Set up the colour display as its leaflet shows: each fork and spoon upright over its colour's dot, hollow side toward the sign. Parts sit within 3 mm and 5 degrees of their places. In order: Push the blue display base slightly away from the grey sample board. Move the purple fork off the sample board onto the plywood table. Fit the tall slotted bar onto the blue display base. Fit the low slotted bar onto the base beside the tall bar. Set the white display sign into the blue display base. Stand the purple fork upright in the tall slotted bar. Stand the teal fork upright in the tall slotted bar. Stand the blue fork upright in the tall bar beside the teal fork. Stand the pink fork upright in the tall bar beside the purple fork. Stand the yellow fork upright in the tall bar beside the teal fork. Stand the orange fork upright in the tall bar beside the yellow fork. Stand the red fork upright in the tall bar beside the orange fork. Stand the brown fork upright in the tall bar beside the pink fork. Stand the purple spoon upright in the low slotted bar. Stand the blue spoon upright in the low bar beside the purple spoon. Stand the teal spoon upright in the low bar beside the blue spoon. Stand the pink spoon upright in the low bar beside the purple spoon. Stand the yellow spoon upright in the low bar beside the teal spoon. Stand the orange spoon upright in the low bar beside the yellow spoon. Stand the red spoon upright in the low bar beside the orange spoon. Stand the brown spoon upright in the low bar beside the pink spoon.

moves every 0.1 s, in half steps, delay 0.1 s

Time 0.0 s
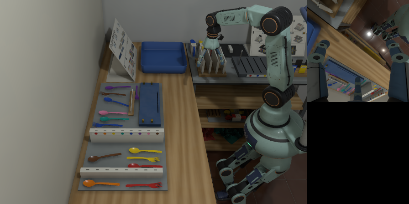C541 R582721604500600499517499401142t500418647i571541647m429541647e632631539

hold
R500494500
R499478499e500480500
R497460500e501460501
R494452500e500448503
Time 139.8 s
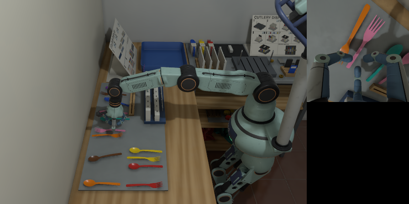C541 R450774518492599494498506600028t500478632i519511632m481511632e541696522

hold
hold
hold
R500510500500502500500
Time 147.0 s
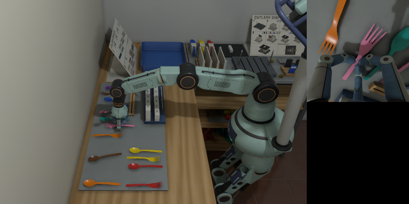C541 R457780526500600495500505600006t500486632i507506630m493506630e541695526

R500474500
R500476500
R500486500
hold
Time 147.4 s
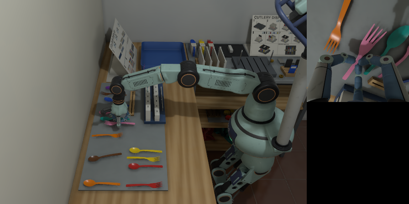C541 R457775526499600495500505600006t500486632i507506630m493506630e542692526

hold
hold
R501478501499500499500
R503454506490498499500
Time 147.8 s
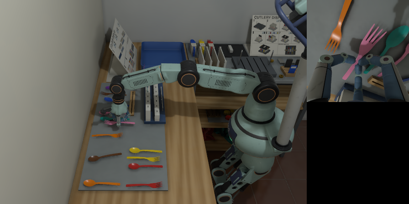C541 R457775526500600495500505600006t500486632i507506630m493506630e542692526

R511430518469494501500
R519414529448488506500
R521396536435482516500
R518390539429480526500
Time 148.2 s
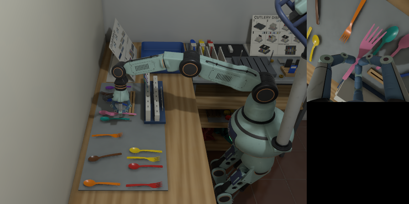C541 R459761529498597474495526596006t500486632i507506630m493506630e545682534

R518390536430482536500
R520394535435484543500
R524392539438486552500
R531396546444490557500
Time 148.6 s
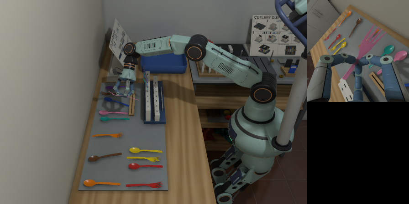C541 R464734536481565427467566568006t500486632i507506630m493506630e553670550

R543398557454498558500
R552402565465508558500
R563416573478516550500
R574436582487522543500
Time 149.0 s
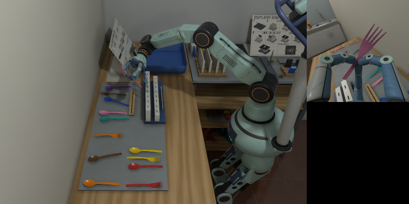C541 R473711548458528413439562549006t500486632i507506630m493506630e564659560

R577464594494530533500
R576490601498538526500
R571512602502544521500
R567528601508546518500
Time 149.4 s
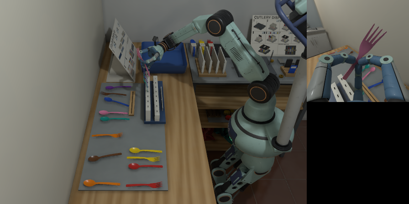C541 R489704569433512427440549563006t500486632i507506630m493506630e578646565

R557542606515550516500
R542554605523552516500
R515568599536552514500
R489578591546548510500
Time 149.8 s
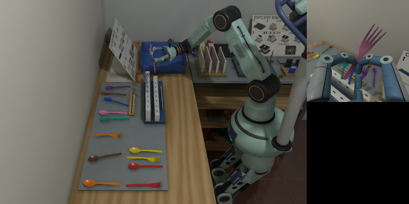C541 R499714593409509459464531588006t500486632i507506630m493506631e588642571

R470580568543536504500
R462574544531524502500
R462558520517514499500
R469538504507506498500
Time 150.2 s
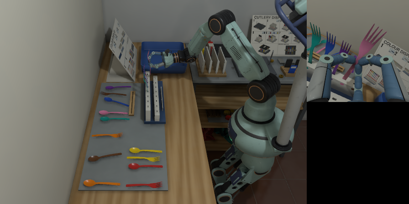C541 R494730607402514485486505599006t500486632i507506630m493506631e583649575

R481518496
hold
R499500499
hold
hold
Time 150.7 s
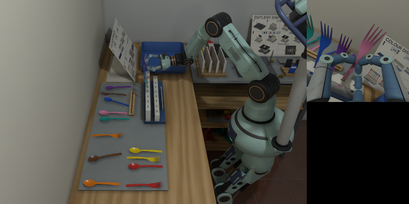C541 R490734607402514487487503599006t500486632i507506630m493506631e580653576

R500502500
R500506500
R500508500
R500506500
R500504500
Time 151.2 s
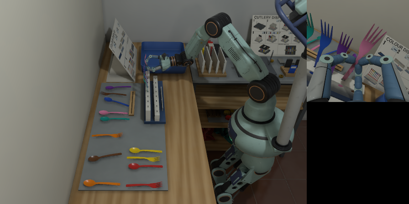C541 R490735607402514487487503599006t500486632i507506630m493506631e580654576

R500504500
R500504500
R500504500
R500506500
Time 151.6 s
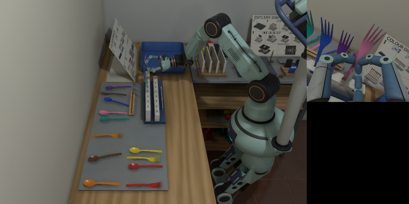C541 R490736607402514487487503599006t500486632i507506630m493506631e580654577

R500506500
R500506500
R500508500
R500512500
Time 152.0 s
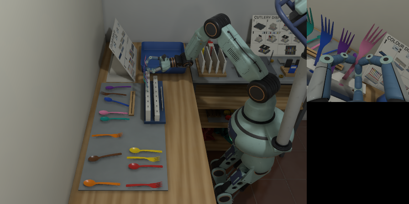C541 R490737607402514487487503599006t500486632i507506630m493506631e579655577

R500512500499498501500
R500510500
R500512500
R500512500
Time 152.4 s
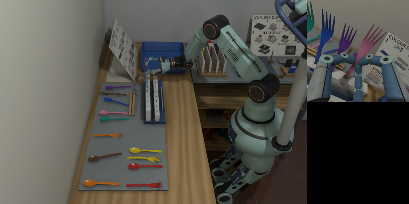C541 R490739607402514486486504599006t500486632i507506630m493506631e578657578

R500512500
R500510500
R499510499
R499512499
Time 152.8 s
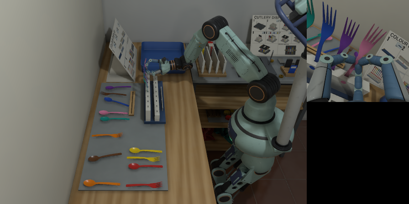C541 R490742607402514486486504599006t500486632i507506630m493506631e578659579

R500510500
R500508500
hold
R500504500
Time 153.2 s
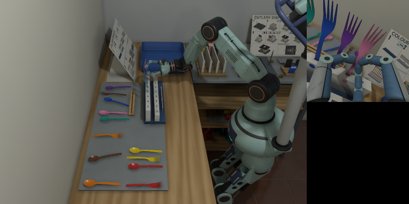C541 R490744607402514486486504599006t500486632i507506630m493506631e577661580

hold
R500502500
R500502500
hold
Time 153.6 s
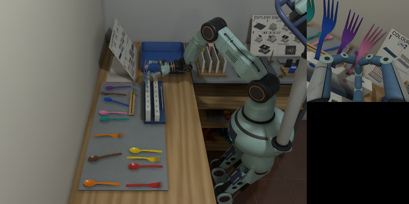C541 R490745607402514486486504599006t500486632i507506630m493506631e577661580

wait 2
Rt500504498i498498498m502497498
Rt500500499i503500500m497500500
Rt500497500i508503502m493502502
Rt500496500i508503502m492503502
Ri508503502m492503502
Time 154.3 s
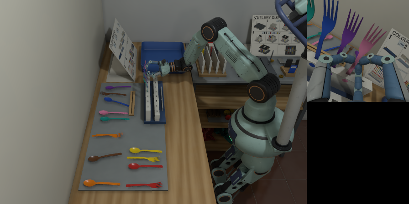C541 R490745607402514486486504599012t500484632i511507631m489507631e577661580

Rt500498501i504502501
Ri501501501m498501501
hold
Rt500501500
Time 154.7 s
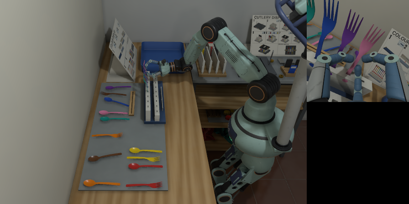C541 R490745607402514486486504599021t500481633i516509633m485509632e577661580

hold
Rm498500500
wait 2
R509498503
R521496504500498500500
R531492493501494499500
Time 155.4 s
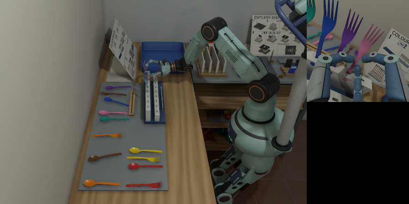C541 R492745607402514486486504599021t500482633i516509633m483509633e577661580

R539490479500488497500m501500500
R541488451501476496500
R537488422505464494500t500497500i502501500m499501500
R532488398507454493500t500496500i503502500m497502500
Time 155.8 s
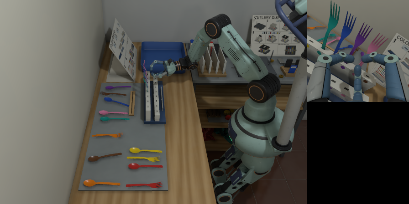C541 R500742599405517474474503596021t500482633i516509633m484509633e581657580

R527490386511446491500
R521490378517440491500
R513492375522436491500
R503494377528432493500
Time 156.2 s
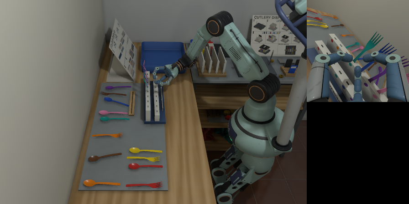C541 R505740574423527441439497579028t500478633i519511633m481511633e581651575

R496496378534430496500
R489500383540430499500
R485504387541432500500
R482510393540434504500
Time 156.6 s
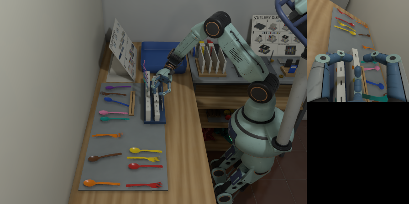C541 R505740550455544422411485542028t500478633i519511633m481511633e575646562

R481514397541434509500
R480516399543434510500
R480520399541436511500
R481526397541438511500
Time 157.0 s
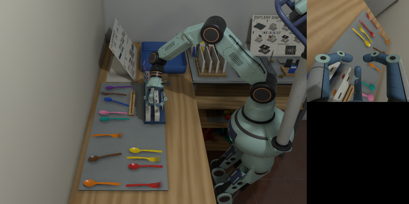C541 R502745525495570429405475481028t500478633i519511633m481511633e568646547

R481530397542438514500
R481534397542438517500
R479538396542438517500
R481542395542438520500
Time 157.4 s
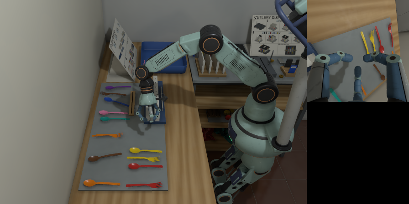C541 R498752503514589457428479434028t500478633i519511633m481511633e562648528

R479544393539438523500
R481546392538440524500
R481548392535440524500
R486548407526450522500
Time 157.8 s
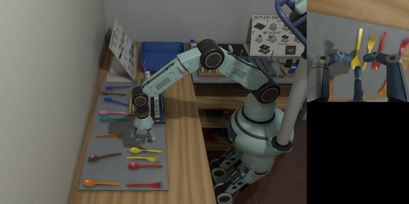C541 R494762481511599492469495405028t500478633i519511633m481511633e559654508

R491548431519464518500
R496546461510480512500
R498542485503492506500
R500528497
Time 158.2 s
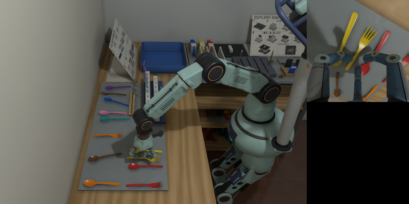C541 R491773469501600505492505400028t500478633i519511633m481511633e558661494

hold
hold
hold
hold
R499510501
